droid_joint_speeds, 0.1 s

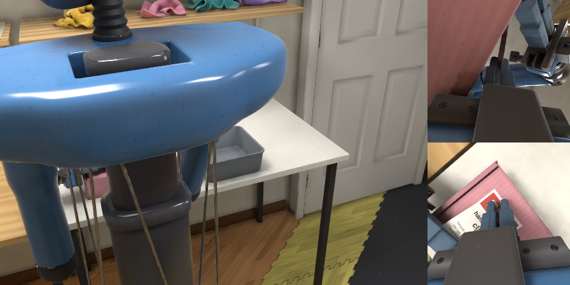R joints -22 14 122 23 -106 -28, 489 34 874, 28 51 -81, 88 -48 0, 9. L joints 9 -11 119 85 -90 38, 399 44 882, 19 -98 -7, 34 -1 94, 4. Torso joints 534. Base. Camera -826 118 1584, 82 -31 -48, -37 -93 -3

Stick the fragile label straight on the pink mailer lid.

[0.00, -0.01, -0.02, 0.00, 0.03, -0.01, 0.90, 0.00, 0.01, -0.01, 0.00, 0.00, 0.00, 0.98, -0.001, 0.000, 0.000, 0.00]
